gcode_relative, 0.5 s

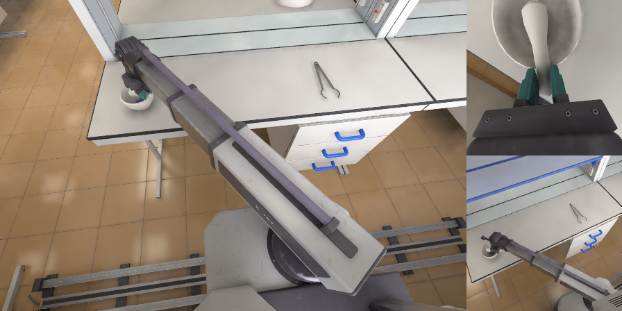R 648 418 99, 12 15 -98, 78 -63 0, 21. Camera 20 162 672, 48 -6 -88, -13 -99 0

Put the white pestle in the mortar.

G91 G1 X5.0 Y7.5 Z-2.1 A-10.5 B8.3 C-0.8 S0.0
